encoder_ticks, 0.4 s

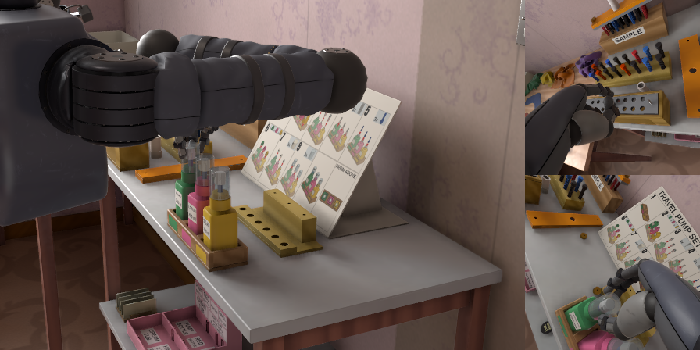R joints 88 15 -89 127 -129 94 -88, 394 52 984, 1 1 -100, 95 31 1, 30, tips 15 22 125, 25 67 126, 6 67 126, -10 43 56, -22 42 51. L joints 118 99 -107 120 69 -71 38, 440 471 1023, 0 0 -100, -97 -25 1, 0, tips 33 -78 95, 29 -110 121, 5 -41 64, -10 -38 59, -22 -37 55. Torso joints 680. Base. Camera -430 -1013 1413, 65 68 -34, 73 -68 1
3046,2219,1039,3491,579,3114,1047,30,15,22,125,25,67,126,6,67,126,-10,43,56,-22,42,51,3387,3169,825,3409,2838,1239,2484,0,33,-78,95,29,-110,121,5,-41,64,-10,-38,59,-22,-37,55,680,0,0,2048

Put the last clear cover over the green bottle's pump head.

3046,2219,1038,3491,578,3114,1047,39,15,19,125,25,73,126,6,72,126,-10,42,57,-21,41,52,3387,3169,825,3409,2838,1239,2484,0,33,-78,95,29,-110,121,5,-41,64,-10,-38,59,-22,-38,55,679,0,0,2048
